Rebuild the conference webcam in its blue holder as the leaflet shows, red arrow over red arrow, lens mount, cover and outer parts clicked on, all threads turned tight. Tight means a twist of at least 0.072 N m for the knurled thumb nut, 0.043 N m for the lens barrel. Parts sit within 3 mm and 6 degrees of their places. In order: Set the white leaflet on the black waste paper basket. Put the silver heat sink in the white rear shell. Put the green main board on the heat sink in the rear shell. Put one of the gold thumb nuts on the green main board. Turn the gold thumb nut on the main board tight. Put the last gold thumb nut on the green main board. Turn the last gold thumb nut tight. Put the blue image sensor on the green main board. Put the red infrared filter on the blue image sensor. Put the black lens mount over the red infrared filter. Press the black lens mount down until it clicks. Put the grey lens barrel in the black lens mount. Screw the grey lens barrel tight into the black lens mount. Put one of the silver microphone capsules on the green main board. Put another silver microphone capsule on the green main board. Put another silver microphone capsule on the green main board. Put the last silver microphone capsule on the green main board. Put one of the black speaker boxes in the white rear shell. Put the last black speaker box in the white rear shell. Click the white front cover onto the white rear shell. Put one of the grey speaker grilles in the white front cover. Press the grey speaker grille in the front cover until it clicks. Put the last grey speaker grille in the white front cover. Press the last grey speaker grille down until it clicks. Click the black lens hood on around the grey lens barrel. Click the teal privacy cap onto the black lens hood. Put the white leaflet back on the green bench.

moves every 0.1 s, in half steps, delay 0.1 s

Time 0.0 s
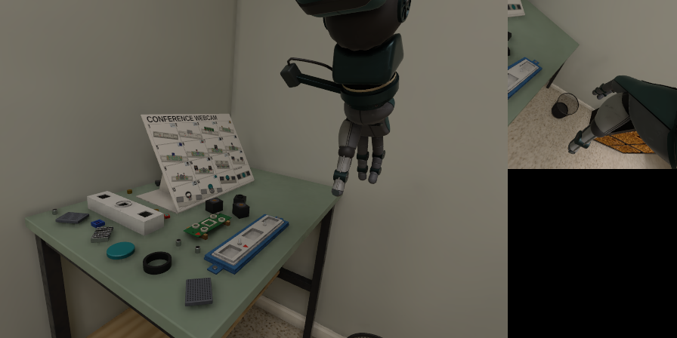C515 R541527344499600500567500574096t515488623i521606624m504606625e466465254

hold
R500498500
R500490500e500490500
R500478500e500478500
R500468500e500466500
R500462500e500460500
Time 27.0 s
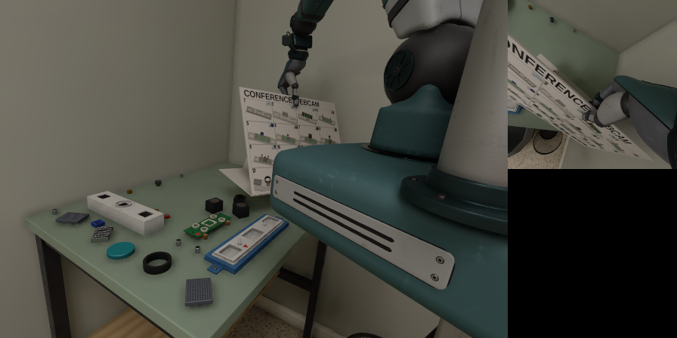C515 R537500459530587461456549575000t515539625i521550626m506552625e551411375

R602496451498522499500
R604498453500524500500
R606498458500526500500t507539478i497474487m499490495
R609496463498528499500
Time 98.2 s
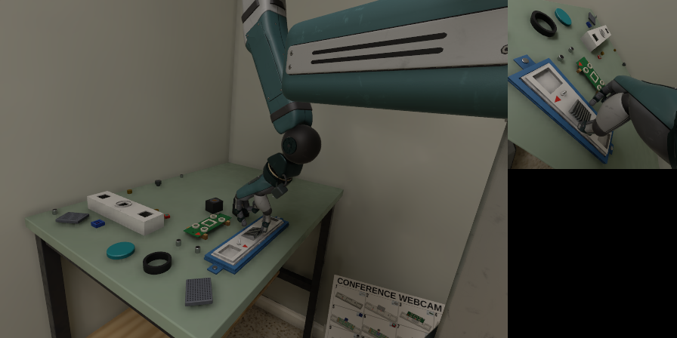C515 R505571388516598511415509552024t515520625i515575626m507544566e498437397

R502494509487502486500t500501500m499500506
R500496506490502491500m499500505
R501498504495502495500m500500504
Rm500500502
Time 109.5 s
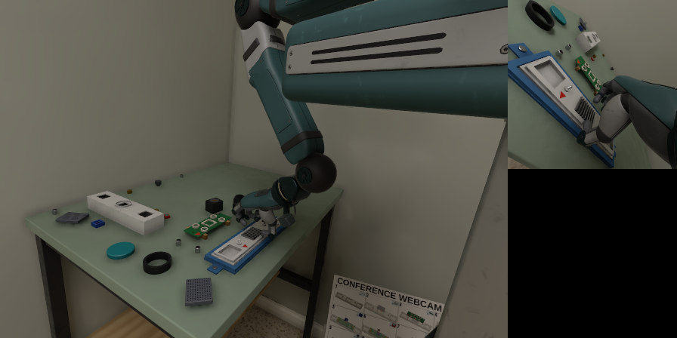C515 R505576390501596527416486552028t516517607i517574608m506545563e498455398

R502478501t500502500m500500506
R502488501m500500506
Ri499500499m500500506
Rm500499505
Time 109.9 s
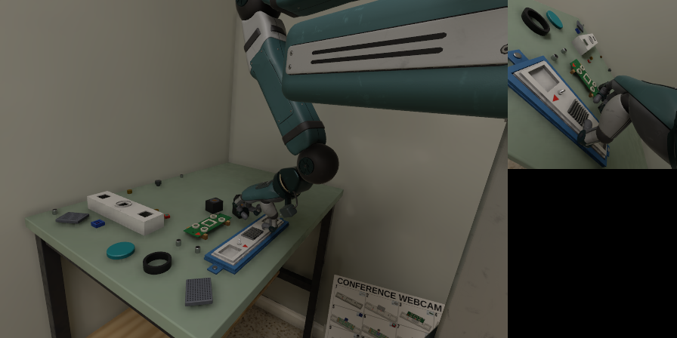C515 R505572390501596527416486552026t516518607i517574608m506544570e498450399

hold
Ri500501500m500500502
Rt501499504i499504506
R500500500t503491512i498513514
Rt502481516i499524516
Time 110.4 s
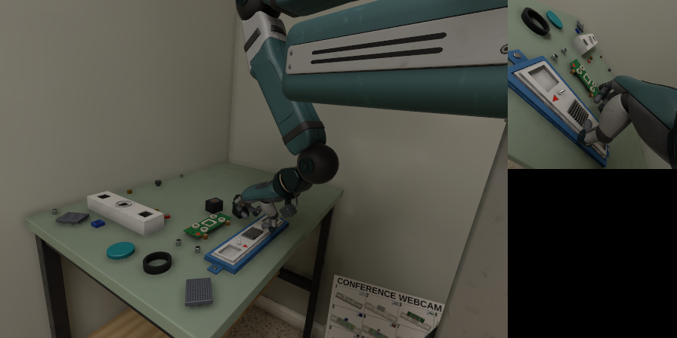C515 R505572390501596527416486552026t516518608i516576609m506544574e498450399

Rt498473512i500525509
Rt497479505
Rt498488500i501506500
Rt499495499i500502500
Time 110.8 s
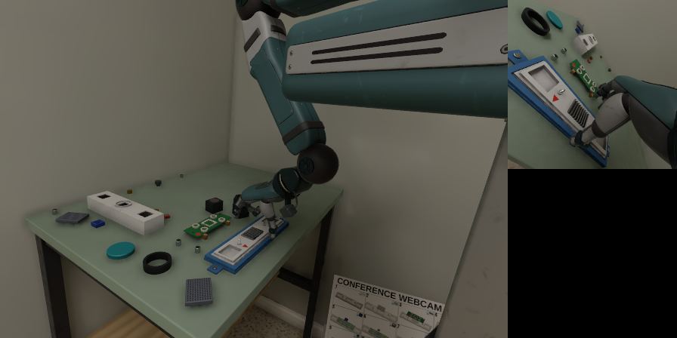C515 R505572390501596527416486552069t516491624i515605624m506544574e498450399

hold
R498498501t500505501i500495502
R489492503t500514501i500489501
R475488508496498501500t500516501i500484501
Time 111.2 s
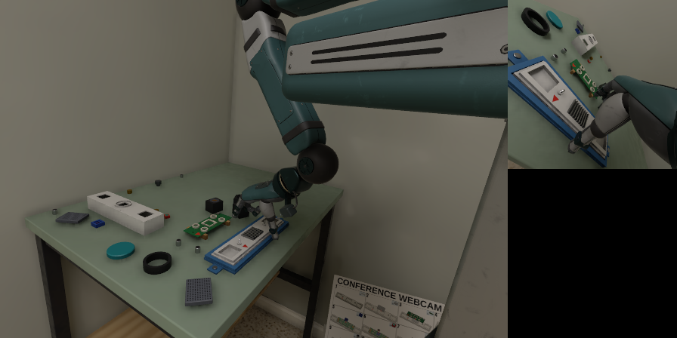C515 R505572390501596527416486552070t515489623i515605624m506544574e498450398

R452490516490498499500t499512500i500487500
R430496523486498498500t499503500i500498500
R414498527485498496500t500506500i500494500m500500499
R410498528485498496500i500495500m500500501
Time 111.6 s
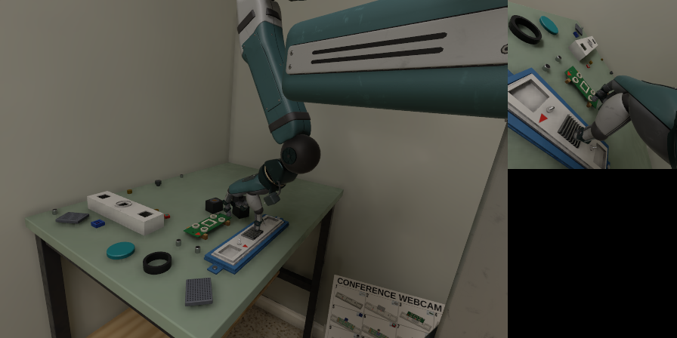C515 R496571393501598521415489552047t515505624i515589625m506544574e496441395

R419498524486500496500i500495500m500500499
R435500518488502497500m500500501
R460506512492500498500
R480512507
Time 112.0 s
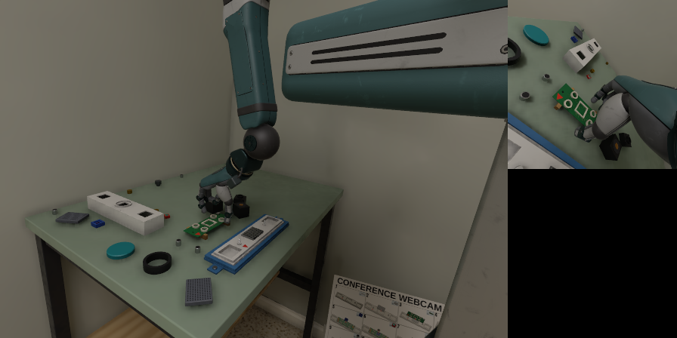C515 R478571398504599511415498552040t515509624i515584625m506544574e493432389

R492510500
R496504499
hold
hold
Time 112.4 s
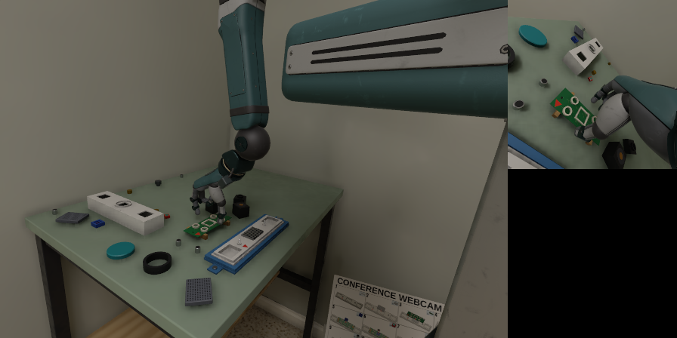C515 R476573399504599510415498552039t516509624i515584625m506544575e492433389

hold
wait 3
R502512501500502500500
R504524501
R501526502
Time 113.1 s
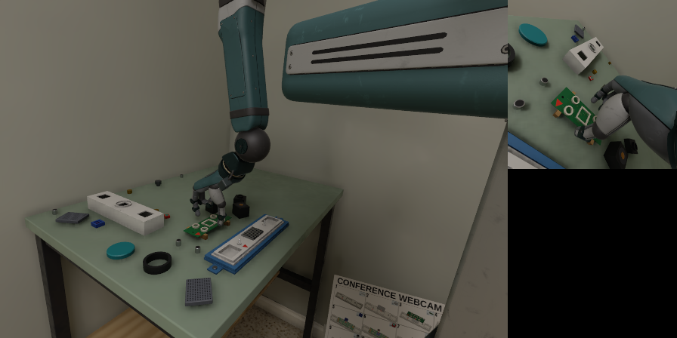C515 R476574399504599510415498553039t516509624i515584625m506544575e492434389

R501518502
R502510501
hold
hold
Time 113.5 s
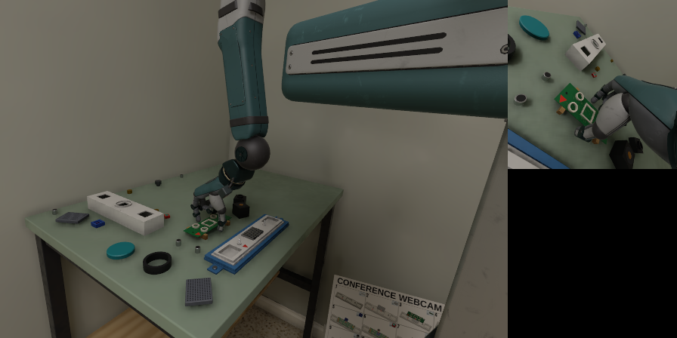C515 R476578399504599510415498553039t516509624i515584625m506544575e492438390

Rt500505500i500494500
Rt500511500i500488500
Rt500511500
Rt500503500i500497500m500500499
Rt500504499i501495499m500500497
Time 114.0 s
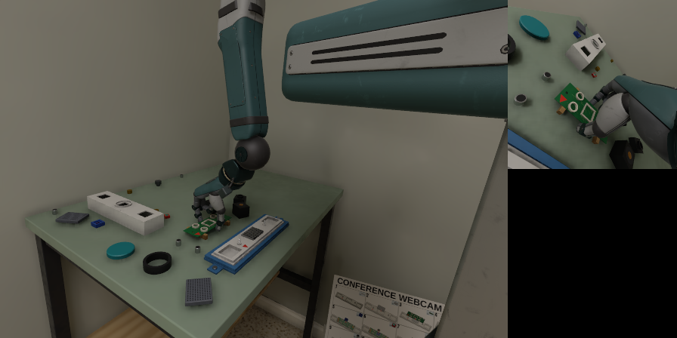C515 R476578399504599510415498553029t515516625i515576626m506544575e492438390

hold
Rt500507499i500493499m500500497
R501500498505492497500m500500497
R499500498510486494500m500500497
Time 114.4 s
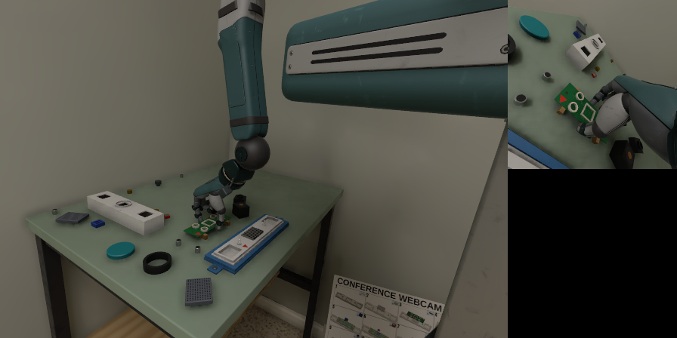C515 R476578399504599510415498552028t515516624i515575625m506544571e492438390

R499500498510484494500m500500497
R499500498510486494500
Rm500500497
hold
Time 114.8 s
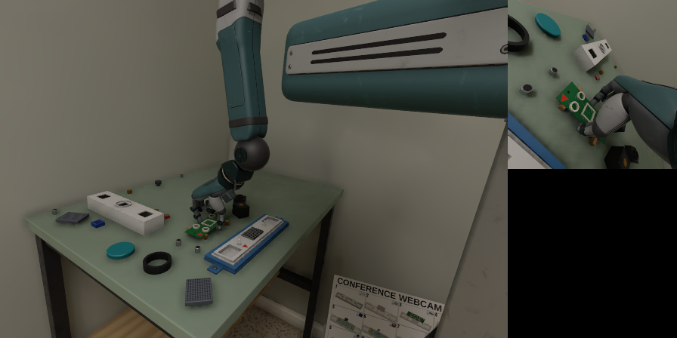C515 R476578399506598518409498542028t515516624i515575625m506544567e491438389

R500500500500500500500
Rm500501498
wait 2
Rt500503500i500497500
Rt500501500i500499500m500499501
Rt500498500i500502500
Rt500496500i500504500
Rt500495500i500504500
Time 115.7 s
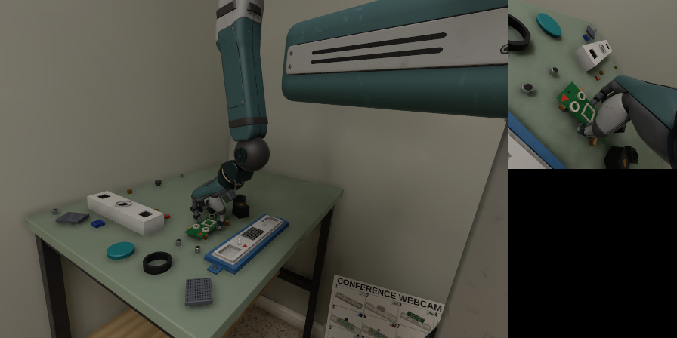C515 R476578399506598518409498542030t515515624i514577625m506544565e491439389

Rt500497500i500504500m500500501
Rm500500505
Rm500500506
Ri501501500m500500506
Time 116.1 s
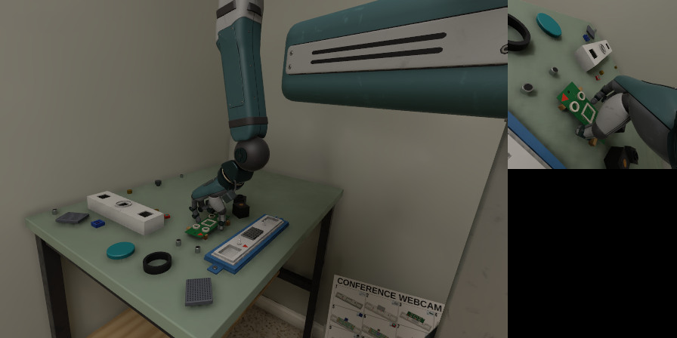C515 R476578399506598518409498542036t515512624i514581625m506544568e491439389

Rm500500504
hold
Rm500500502
Rm500500501
hold
R500498500
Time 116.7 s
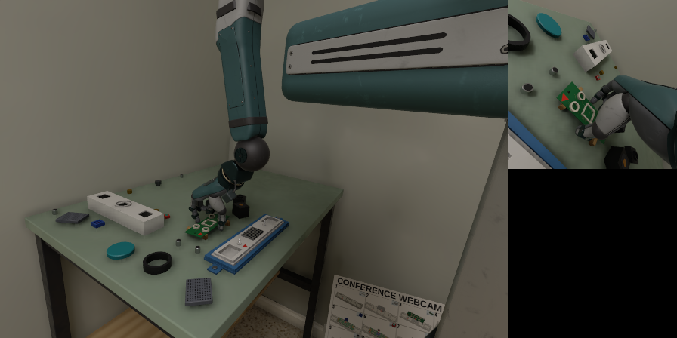C515 R476578399506598518409498542036t515511624i515582625m506543574e491439389

R499498502t500505500i500495500
hold
Ri500495500
Rt500504500i500495500
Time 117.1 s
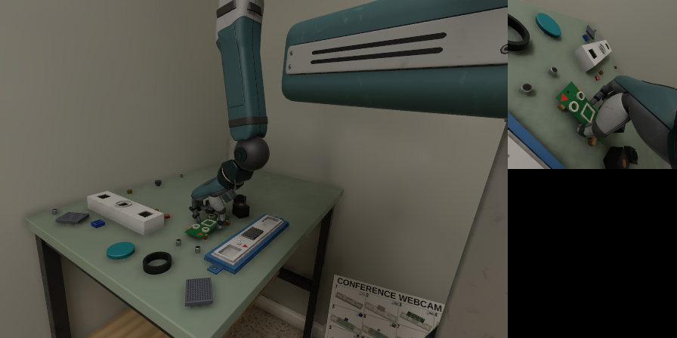C515 R476578399506598518409498542031t515515624i515578625m506543574e491438389

Rt500504500i500495500
Rt500501500i500499500
Rt500505499i500495499m500500498
Rt500506499i500494499m500500497
Rt500507499i500493499m500500497
Ri501493499m500500497
Rm500500497
Rm500500497
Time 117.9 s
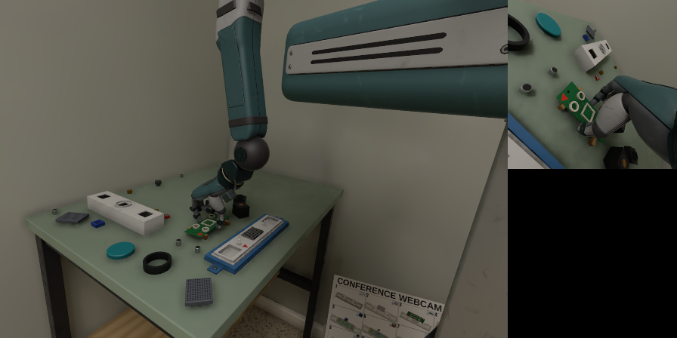C515 R476578399506598518409498542028t515517624i515575625m506544570e491438389

Rm500500497
R500498500
R500492500m500500497
R500492500
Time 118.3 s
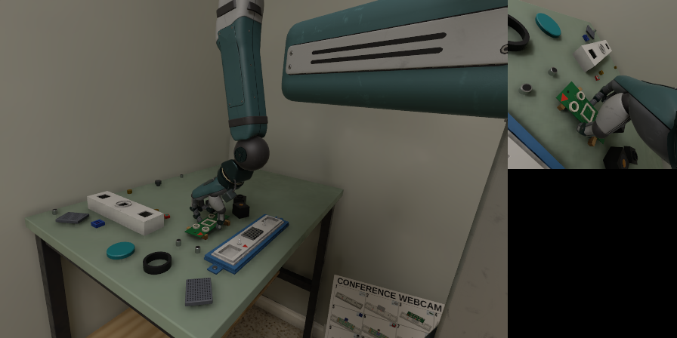C515 R476577399506598518409498542028t515517624i515575625m506544567e491438389

hold
R500498500
hold
hold
hold
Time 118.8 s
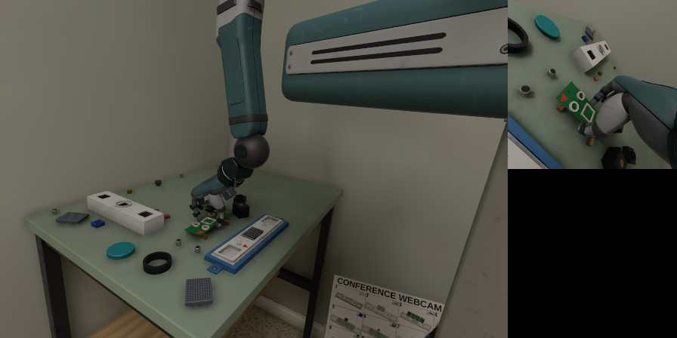C515 R476576399506598518409498542028t515517624i515575625m506544565e491437389

R500480500
R502462499
R514462495
R527472491500502500500
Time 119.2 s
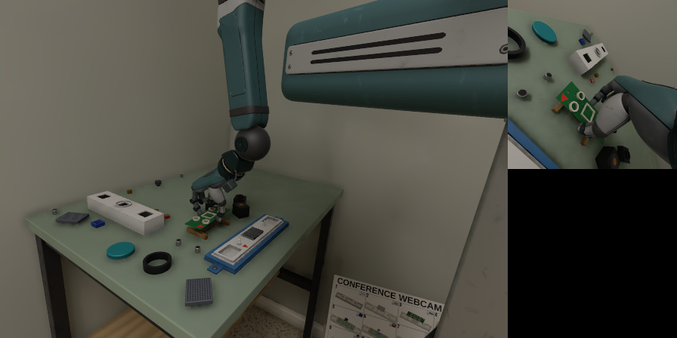C515 R477570399506598518409498542028t515517624i515575625m506544565e492431388

R548484482500504500500
R569494475500506500500
R582500470501508498500
R587502469501510498500
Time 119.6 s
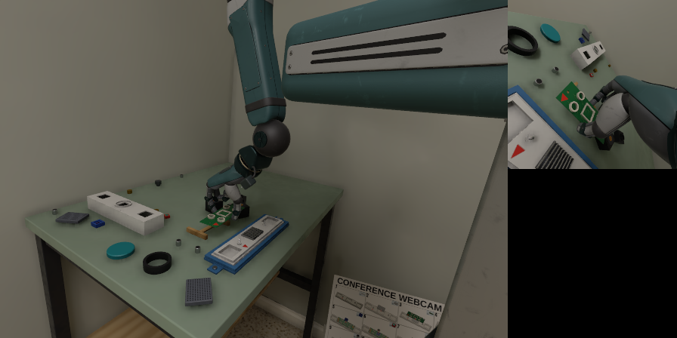C515 R491568393508598518411499546028t515517624i515575625m506544565e495432391

R578502473502510501500
R561504479502508501500
R539512487
R520520493501502498500
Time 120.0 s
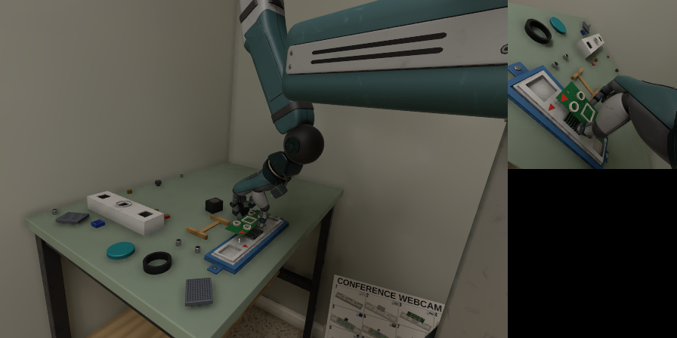C515 R503569388508598518414498551028t515516624i515575625m506544565e497437395

R509516498
hold
hold
hold
hold
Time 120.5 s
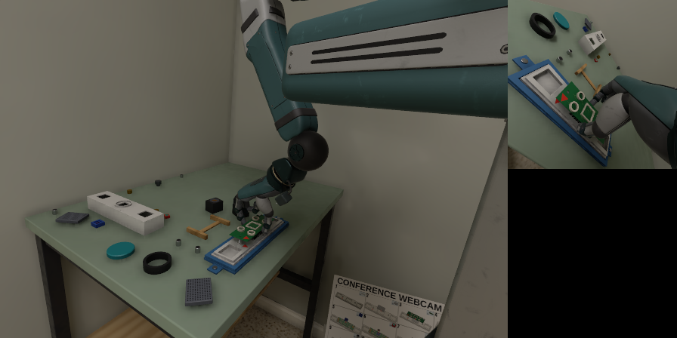C515 R505571388509598518414498551028t515517624i515575625m506544565e498442397

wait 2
R500504500
R500510500499502502500
R500512500
R500512500
R500512500
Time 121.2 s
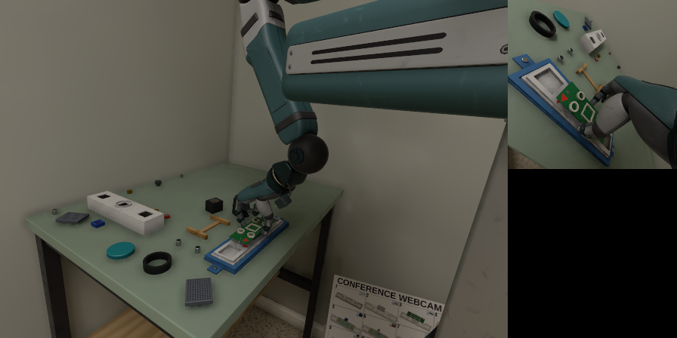C515 R505573388509598518415498552028t515517624i515575625m506544565e497444397

R500510500
R500506500
hold
hold
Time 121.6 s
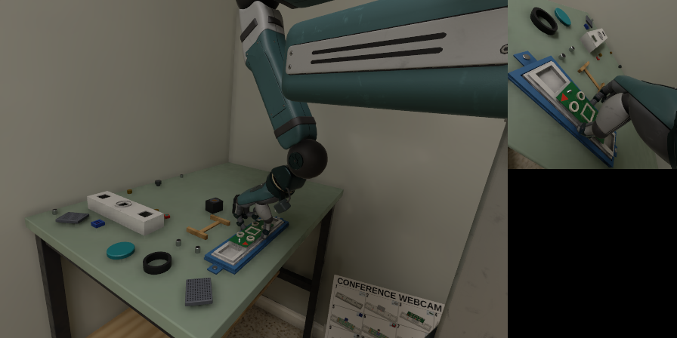C515 R505575388508598518415498552028t515517624i515575625m506544565e497446397

Rt501505500i500495500m500501500
Rt500502500i500498500m500501500
Rt500499500i500501500m500499500
Rt500497500i500503500m500499500
Rt500496500i500504500
hold
Rm500500503
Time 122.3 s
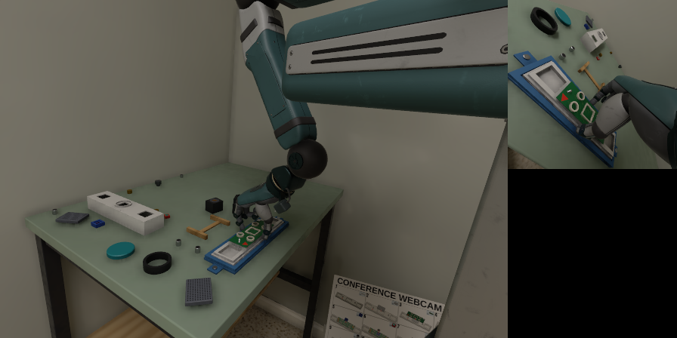C515 R505575388508598518415498552034t515513624i515579625m506543565e497446397

Ri500502500m500500506
Rm500500506
Rm500500506
hold
